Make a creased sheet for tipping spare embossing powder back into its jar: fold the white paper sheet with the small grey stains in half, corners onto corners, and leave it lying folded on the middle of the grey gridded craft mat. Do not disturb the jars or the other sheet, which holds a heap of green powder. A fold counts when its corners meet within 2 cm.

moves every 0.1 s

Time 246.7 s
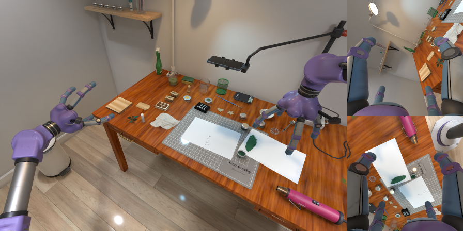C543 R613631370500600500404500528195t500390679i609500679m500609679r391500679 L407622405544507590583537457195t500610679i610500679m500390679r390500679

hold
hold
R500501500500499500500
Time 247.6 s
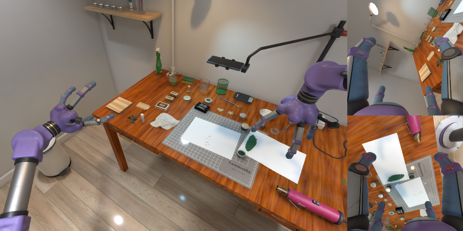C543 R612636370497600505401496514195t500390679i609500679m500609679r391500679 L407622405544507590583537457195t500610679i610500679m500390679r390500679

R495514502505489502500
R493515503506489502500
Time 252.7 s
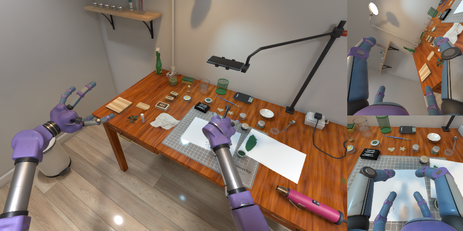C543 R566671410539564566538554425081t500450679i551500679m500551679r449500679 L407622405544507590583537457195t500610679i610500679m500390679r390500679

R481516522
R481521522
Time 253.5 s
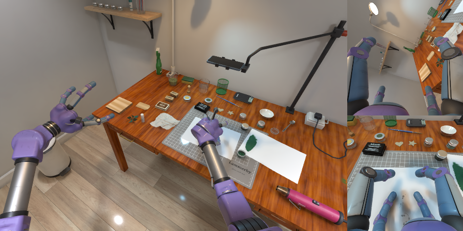C543 R558684420539564566538554425081t500450679i551500679m500551679r449500679 L407622405544507590583537457195t500610679i610500679m500390679r390500679

R501504500
hold
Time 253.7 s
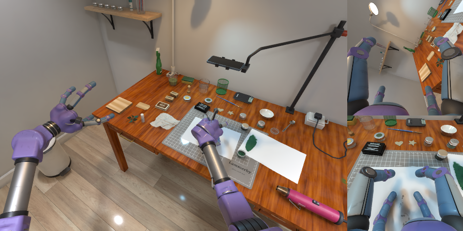C543 R558685420539564566538554425081t500450679i551500679m500550679r450499679 L407622405544507590583537457195t500610679i610500679m500390679r390500679

hold
R500504499t500506500i494500500m499495500r505501500
R499507499
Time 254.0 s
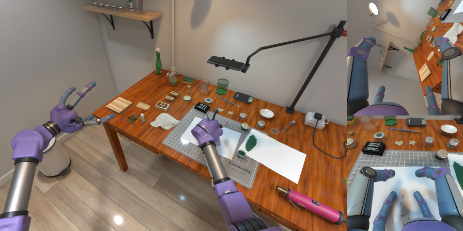C543 R558685420539564566538554425078t500451679i550500679m501549679r451499679 L407622405544507590583537457195t500610679i610500679m500390679r390500679

R499507498t500506499
R499506498t500506500i494500500m498496501r504502501
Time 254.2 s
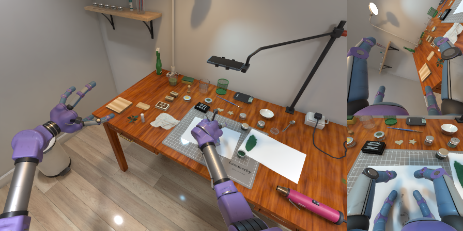C543 R557686420539564566538554425069t500455679i546500679m502544678r456498678 L407622405544507590583537457195t500610679i610500679m500390679r390500679

R499506498t500506500i494500500m498497501r504502501
R499507498t500505500i494500500m497497501r504503501
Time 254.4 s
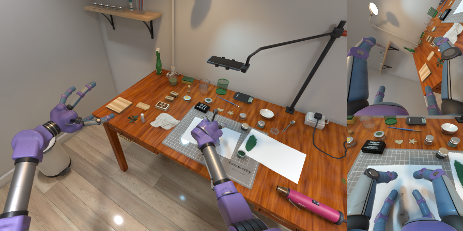C543 R557686420539564566538554425064t500458679i543500679m503542678r458497678 L407622405544507590583537457195t500610679i610500679m500390679r390500679

R500507498t500506500i494500500m497496501r504503501
R500506497t500505500i494500500m496496501r504503501
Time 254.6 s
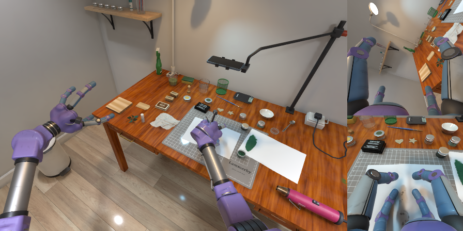C543 R557687419538564566538554425058t500461679i540500679m504539678r461496678 L407622405544507590583537457195t500610679i610500679m500390679r390500679

R499507497t500505500i494500500m496496501r504504501
R499507497t500505500i494500500m496496501r505504501
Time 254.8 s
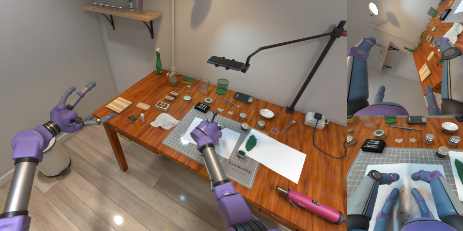C543 R557687419538564566538554425050t500465679i536500679m504535678r465496679 L407622405544507590583537457195t500610679i610500679m500390679r390500679

R500507497t500505500i494500500m496496501r505504501
R500507497t500505500i494500500m496496501r505504501
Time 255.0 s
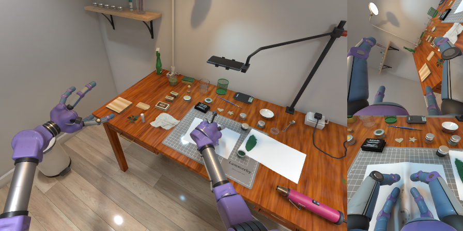C543 R556688418539564566538554425042t500469679i532500679m504530678r470496679 L407622405544507590583537457195t500610679i610500679m500390679r390500679

R499507497t500505500i494500500m496496501r505504500
R499507497t500505500i494500500m496496501r505504500
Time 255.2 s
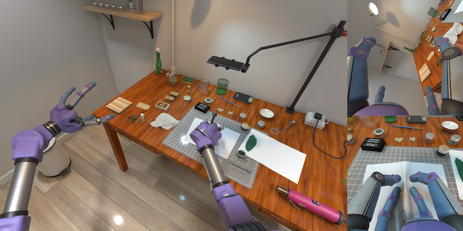C543 R556688418539564566538554425035t500472679i529500679m504527678r474496679 L407622405544507590583537457195t500610679i610500679m500390679r390500679

Rt500505500i494500499m496496500r505504500
Rt500505500i494500500m496496501r504504501
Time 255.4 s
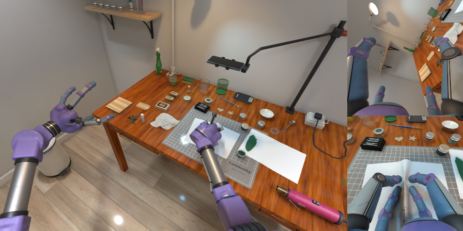C543 R556689418539564566538554425028t500475679i525500679m504523678r477497678 L407622405544507590583537457195t500610679i610500679m500390679r390500679

Rt500505500i494500500m496496501r504503501
Rt500506500i495500500m496496501r504503501
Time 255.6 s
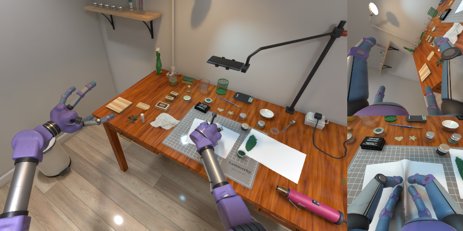C543 R556689418539564566538554425024t500478679i523500679m504521679r480497679 L407622405544507590583537457195t500610679i610500679m500390679r390500679

Rt500506499i494500499m497495500r505503500
Rt500506500i494500500m497495500r505503500
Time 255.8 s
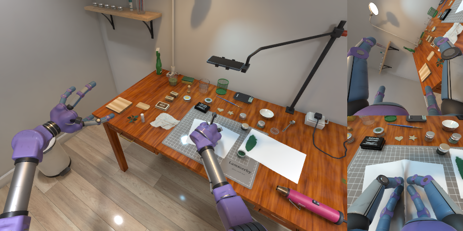C543 R556689418539564566538554425016t500482679i519500679m503517679r483498679 L407622405544507590583537457195t500610679i610500679m500390679r390500679

R500501500t500505500i494500500m497495500r505502500
Rt500505500i495500500m498495500r505501500
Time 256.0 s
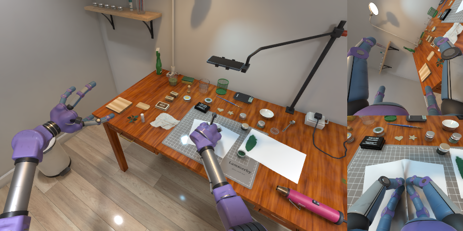C543 R556690417539564566538554425010t500485679i515500680m502515679r486499679 L407622405544507590583537457195t500610679i610500679m500390679r390500679

R500500500t500506500i494500500m498495500r505501500
Rt500506500i494500500m499494500r506501500
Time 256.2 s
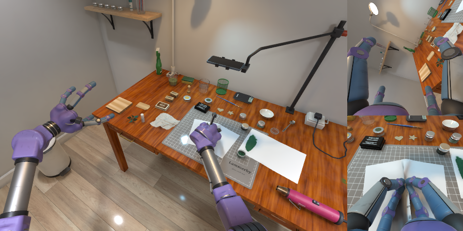C543 R556690417539564566538554425007t500487680i514500680m501513680r487499680 L407622405544507590583537457195t500610679i610500679m500390679r390500679

Rt500507499i492500499m499493499r507501499
Rt500509498i491499500m499491500r509501500
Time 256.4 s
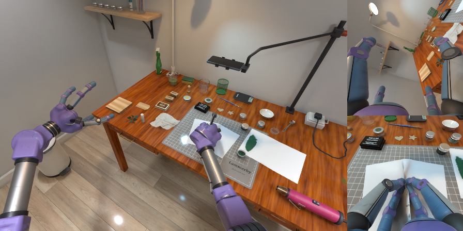C543 R556689417539564566538554425005t500488681i513501681m501513681r488499681 L407622405544507590583537457195t500610679i610500679m500390679r390500679

Rt500505497i493499497m499490499r509501499
Rt500518489i474499484m498476485r525501486
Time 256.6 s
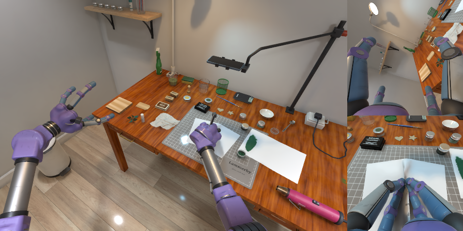C543 R556689417539564566538554425004t500488682i513501684m502512684r489498684 L407622405544507590583537457195t500610679i610500679m500390679r390500679

Rt500531479i455499468m498459468r544502469
Rt500535476i450499463m498453461r550502462
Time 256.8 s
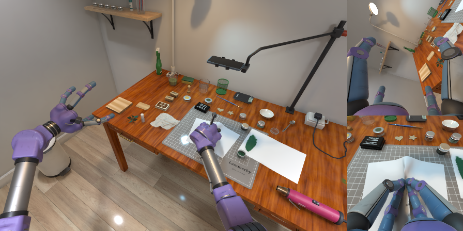C543 R556689417539564566538554425002t500490681i512502682m502511683r490499683 L407622405544507590583537457195t500610679i610500679m500390679r390500679

R501493500502500503500t500528483i458498473m498460471r541501472
R502481499504500507500t500527483i460498473m498461472
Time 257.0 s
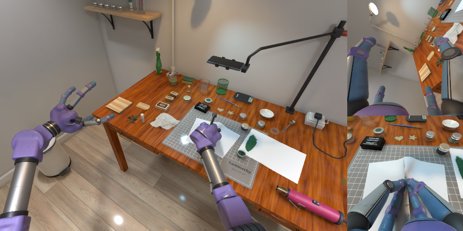C543 R556689417538564567537555426001t500491681i511502683m502512683r490499683 L407622405544507590583536457195t500610679i610500679m500390679r390500679

R502466499507501512500t500525484i461498474m498463473r538501474
R502455499510501518500t500526482i459498471m498461471r540500472
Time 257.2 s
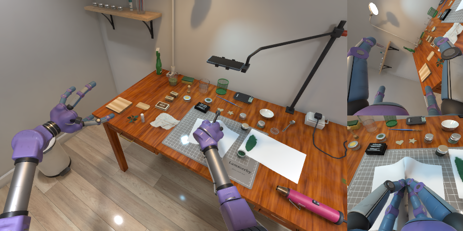C543 R556682417533564570532562428001t500491681i511502683m502512683r490500683 L407622405544507590583536457195t500610679i610500679m500390679r390500679

R501451500512500521500t500529480i455498467m498456467r545500467
R500451501513500522500t500532477i451497461m498452461r549500462
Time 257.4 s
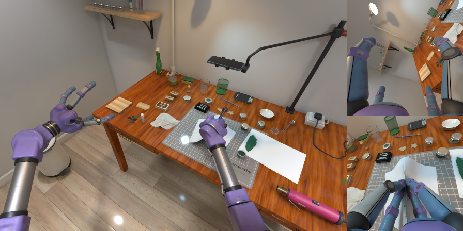C543 R556672417524562575522572434001t500492680i511503683m502512683r490500683 L407622405544507590583537457195t500610679i610500679m500390679r390500679

R498456502514501522500t500534475i447497457m498449457r553500457
R497463502514501523500t500535473i446497454m498447454r554500454
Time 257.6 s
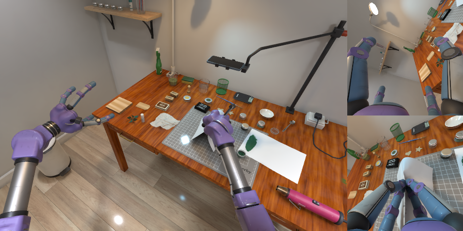C543 R556662418515557581509581441000t500493680i511503683m502512683r490500683 L407622405544507590583536457195t500610679i610500679m500390679r390500679

R496474502514501523500
R495487503514501522500
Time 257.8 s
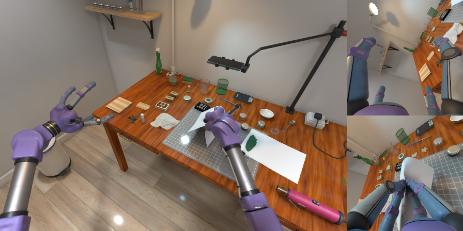C543 R555657418508552585498585448000t500493680i511504683m502512683r490501683 L407622405544507590583537457195t500610679i610500679m500390679r390500679

R494495504514501522500
R493499505514500522500
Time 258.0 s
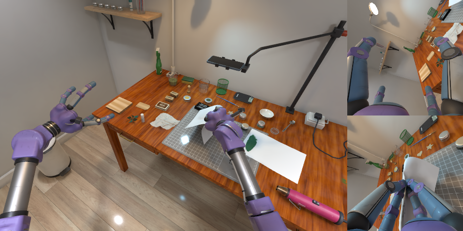C543 R553654419500542591480589459000t500493679i511503683m502512683r490501683 L407622405544507590583537457195t500610679i610500679m500390679r390500679

R493500504514500522500
R495501503514501521500
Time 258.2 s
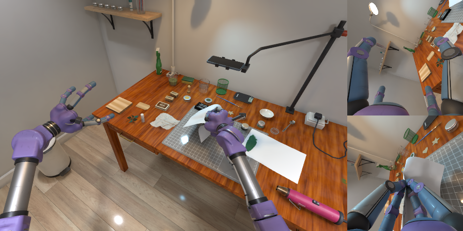C543 R551654420496535594469589465000t500493679i511503683m502512683r490501683 L407622405544507590583537457195t500610679i610500679m500390679r390500679

R501514500510501515500
R508535495504500506500
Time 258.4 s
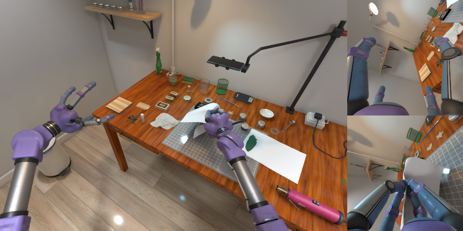C543 R551655421492524597455586475000t500494679i511503683m502512683r490501683 L407622405544507590583537457195t500610679i610500679m500390679r390500679

R514546491498499496500
R518546488494500489500
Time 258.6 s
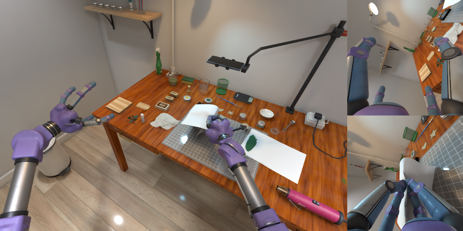C543 R554665419492525597456586474000t500493679i511503683m502512683r490501683 L407622405544507590583537457195t500610679i610500679m500390679r390500679

R520538487490500484500
R521531486487500481500
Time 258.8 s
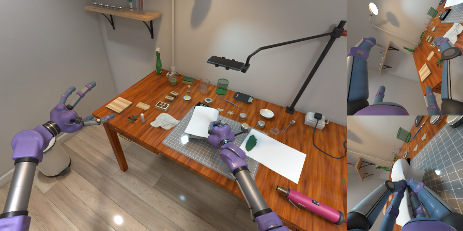C543 R558674416495532595466589469000t500493679i511503683m502512683r490501683 L407622405544507590583536457195t500610679i610500679m500390679r390500679

R518524488486500479500
R512520492486500478500
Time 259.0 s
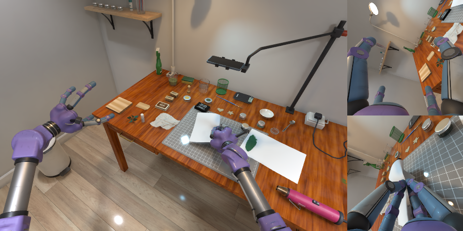C543 R562680413500541591479589460000t500493679i511503683m502512683r490501683 L407622405544507590583537457195t500610679i610500679m500390679r390500679

R507516496485501478500
R505514497485501478500
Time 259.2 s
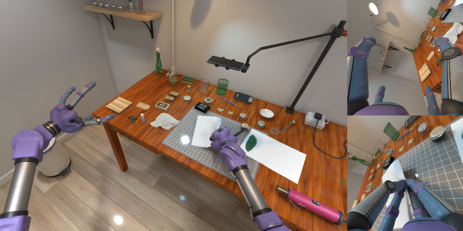C543 R564683412508550586494587451000t500493679i511503683m502512683r490501683 L407622405544507590583537457195t500610679i610500679m500390679r390500679

R503510498487501480500
R501507499489501484500
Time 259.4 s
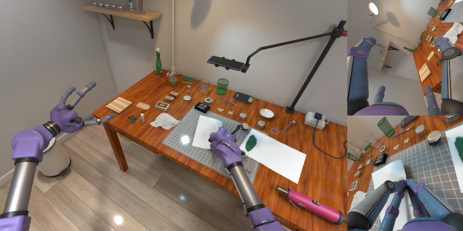C543 R565686411516556581506582443000t500493679i511502683m502512683r490501683 L407622405544507590583537457195t500610679i610500679m500390679r390500679

R500503500493501490500
R500501500
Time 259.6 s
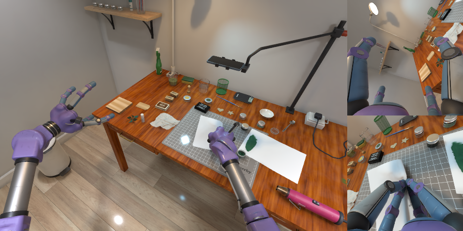C543 R566687411521559578512577438000t500493679i511502683m502512683r490501683 L408622405543507590583536457195t500610679i610500679m500390679r390500679

R500500499499500499500
R500500500
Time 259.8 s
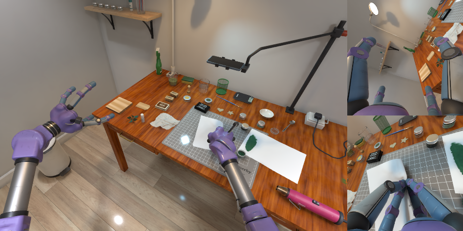C543 R566687411521559578513577438000t500493679i511502683m502512683r490501683 L407622405544507590583537457195t500610679i610500679m500390679r390500679

hold
hold
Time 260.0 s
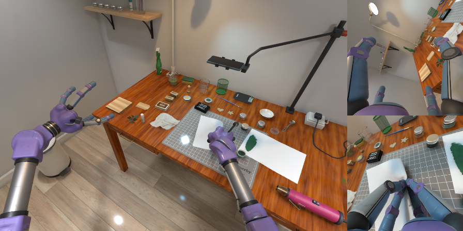C543 R566687411521559577513577437000t500493679i511502683m502512683r490501683 L407622405544507590583537457195t500610679i610500679m500390679r390500679

R501500500497500496500t500531476i450498458m498451459r551499458
R502499501495500492500t500511489i472498477m498476482r528499478
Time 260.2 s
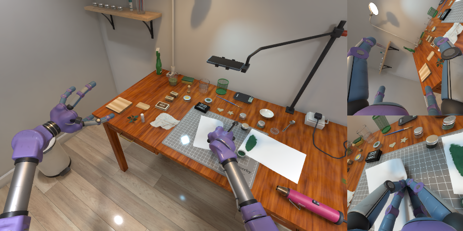C543 R566687411523561576516575435000t500493679i511502683m502512683r490500683 L407622405544507590583537457195t500610679i610500679m500390679r390500679

R502499501494500490500t500483499i509498495m498508493r491499495
R502499501493500490500t500469500i528498496m498527497r471500496
